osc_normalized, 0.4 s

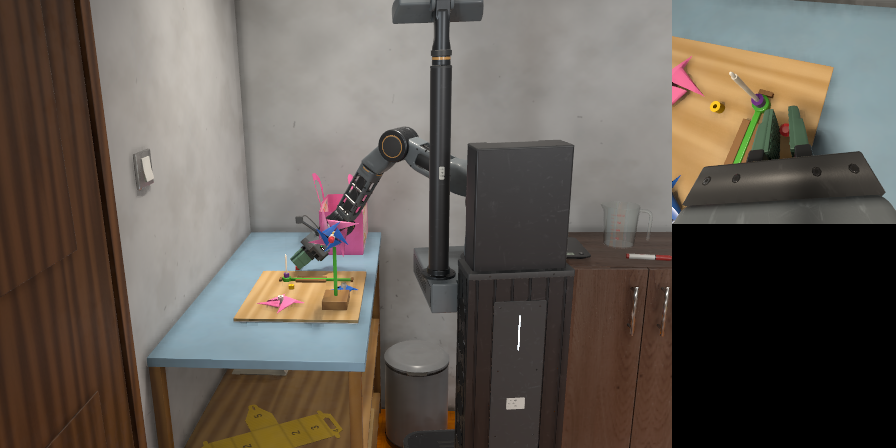R 297 550 55, -24 77 -59, 95 30 1, 15. Base. Camera -1595 466 700, 96 -2 -27, -3 -100 -3

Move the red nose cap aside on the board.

[0.037, -0.289, -0.077, 0.003, -0.004, -0.319, 1.00, 0.000, 0.000, 0.000]
